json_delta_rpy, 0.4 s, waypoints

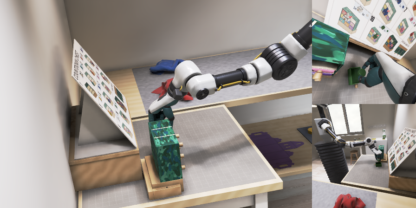R 525 -593 83, 0 0 -100, 57 -82 0, 13, tips 15 27 125, 15 66 126, 7 43 69, -10 41 61, -21 40 55. Base. Camera 1393 461 772, -58 -71 -40, -74 66 -11

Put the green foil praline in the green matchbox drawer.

{"arm": {"position": {"x": -1.7, "y": -0.9, "z": -34.4}, "grip": 0.00, "thumb": {"thumb_x": 0.2, "thumb_y": 5.4, "thumb_z": -1.0}, "index": {"index_x": 1.1, "index_y": -5.6, "index_z": -1.0}, "middle": {"middle_x": -0.1, "middle_y": -0.1, "middle_z": 0.3}, "ring": {"ring_x": -0.1, "ring_y": -0.7, "ring_z": 0.3}, "little": {"little_x": 0.3, "little_y": 0.0, "little_z": 0.0}}}
